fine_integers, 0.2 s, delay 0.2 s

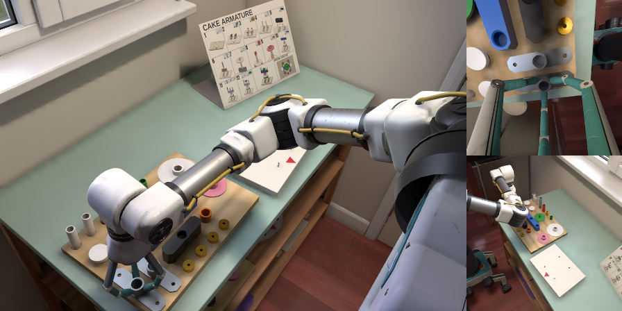R 452 35 46, 0 0 -100, -79 61 0, 26, tips 0 -20 198, 16 10 198, -17 10 198. Base. Camera 86 277 830, 39 -62 -69, -81 -58 7
45224,3467,4563,-13909,28158,-29,2613,0,-1979,19843,1632,973,19845,-1686,999,19810,0,0,0

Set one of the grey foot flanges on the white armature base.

45321,3379,6097,-13908,28156,-30,1133,0,-1085,19609,427,177,19482,-618,374,19472,-1,-1,0
